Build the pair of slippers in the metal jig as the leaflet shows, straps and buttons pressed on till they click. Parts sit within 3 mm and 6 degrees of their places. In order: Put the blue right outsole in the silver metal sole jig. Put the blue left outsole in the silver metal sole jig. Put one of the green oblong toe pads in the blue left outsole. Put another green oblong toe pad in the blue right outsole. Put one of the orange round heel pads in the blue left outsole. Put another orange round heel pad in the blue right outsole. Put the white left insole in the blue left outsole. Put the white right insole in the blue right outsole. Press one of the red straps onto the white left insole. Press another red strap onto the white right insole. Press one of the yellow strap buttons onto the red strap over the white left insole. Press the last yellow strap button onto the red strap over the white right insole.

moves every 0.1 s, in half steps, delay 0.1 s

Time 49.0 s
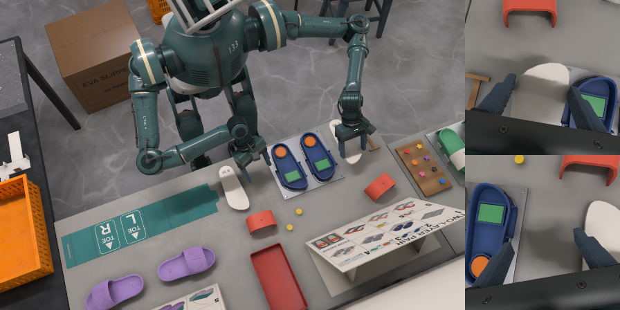C564 R505819385528588461419501442085e418781386 L589818404516588455406500466073e599770501

R426512420503538503500 L407502464500498500500
R433518428503532501500 L420508470
R444522441503524501500 L433514476
R464528462501516502500 L457522485e489518468
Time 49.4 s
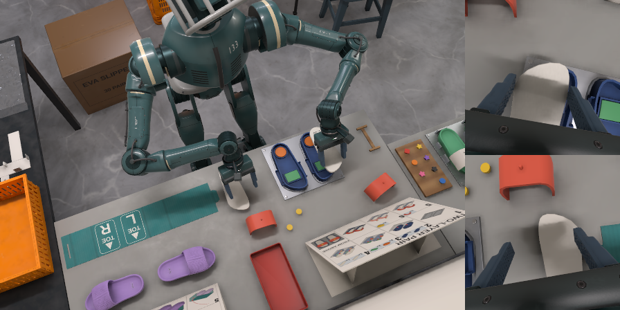C564 R492822371518589458408500461085e409781386 L573819398517588455406500465073e597776492

R483528481500508500500 L480524492
R496518493 L495516498
hold
hold
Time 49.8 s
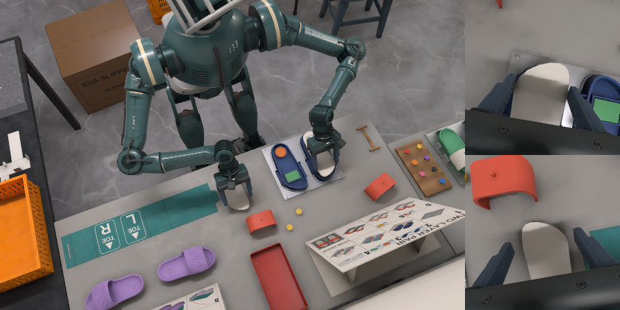C564 R489826367516589457406500465085e405783387 L569823396516588455406500465073e595779487

hold
R501512502 L501504504504498501500
R499524503500502500500 L502506506508498504500
R499530503 L502506506510498503500
R498526501 L502506506510498503500
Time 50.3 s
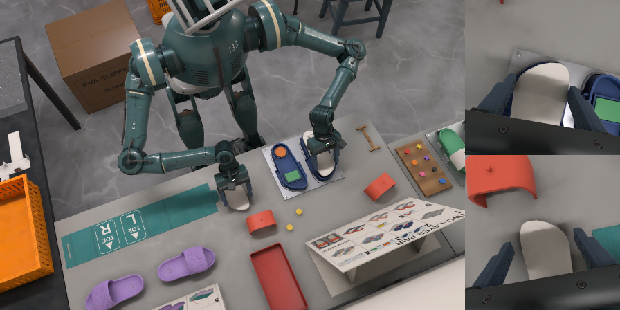C564 R488830368515589457406500466085e405785388 L570824397516590459407500464073e595779487

R501522502 L499508504
R500516500 L501510502
R500510500 L500512500
L500512500
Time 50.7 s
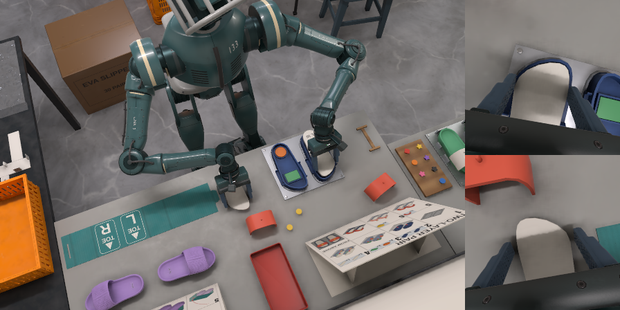C564 R488834368516589457406500466085e405786389 L570826398515591462407500463073e595779486

L498510501
L498510501
hold
hold
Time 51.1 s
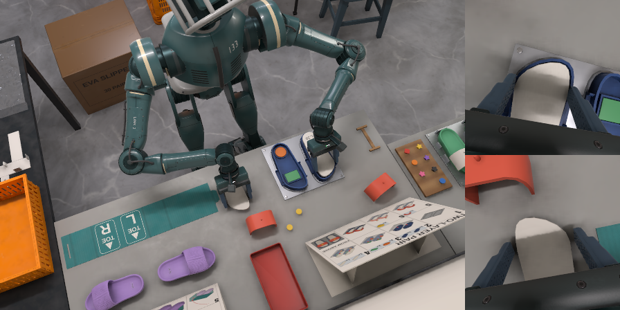C564 R488834368516589457406500466085e405786389 L570827398516591462407501463073e595780486

L497502499501502502500
L497498497499504503500
L497500497499504503500
L499502498
L500504500
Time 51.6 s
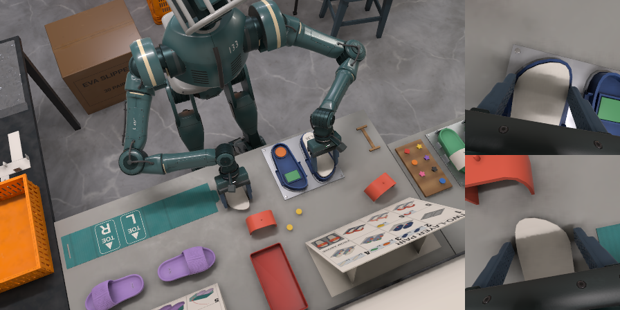C564 R488834368516589457406500466085e405786389 L569827397514591461406500465073e595780486

L500506500
hold
hold
R500500500501500502483 L500502500500500500510
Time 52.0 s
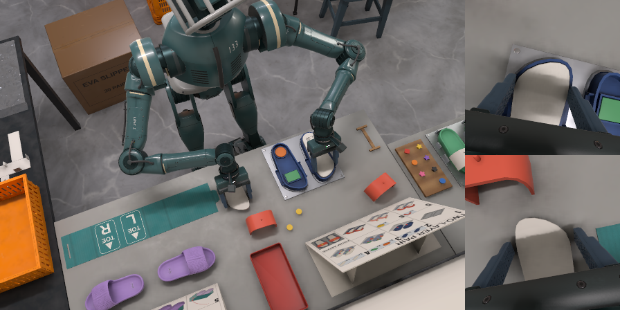C564 R488834368516589457406500466085e405786389 L569827397514591461406500465073e595780486

L500502500500500500509
hold
hold
hold
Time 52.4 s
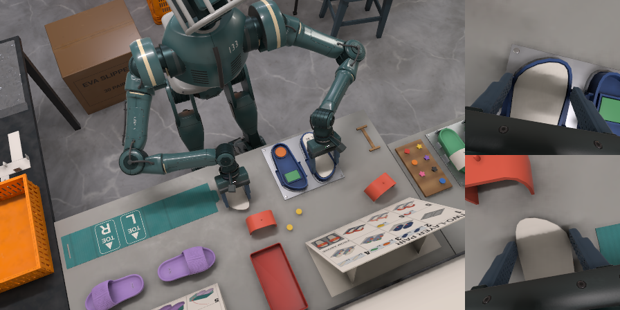C564 R488834368515589457406499466073e405786389 L569827397514591461406500465082e595780486

hold
R500482500 L500482500500500500528
R505462502 L506460498
R522448507 L527446487498496501500
R541448516 L557448476497492499500
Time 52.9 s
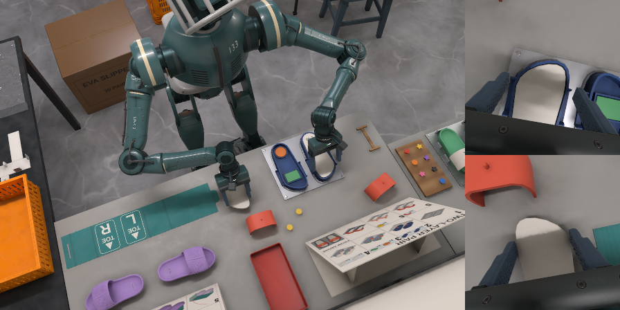C564 R490827368515589457406500466073e407784387 L571821396515591461407500464100e595778486

R567458524 L583460465495488498500
R585474532 L598476458492484496500
R594484535 L607486455492482496500
R594490533 L607492455492482494500
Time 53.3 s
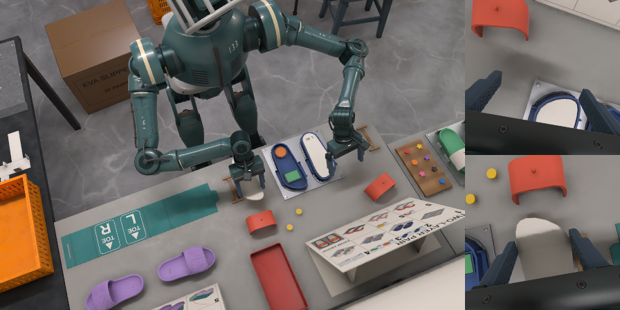C564 R504821373515589458406499466073e420782386 L588815389520589459410500456110e596776485

R594492533 L607494455492484494500
R594494535 L603498456492484494500
R594498535 L592506460492486496500
R594500535 L575514466494490496500
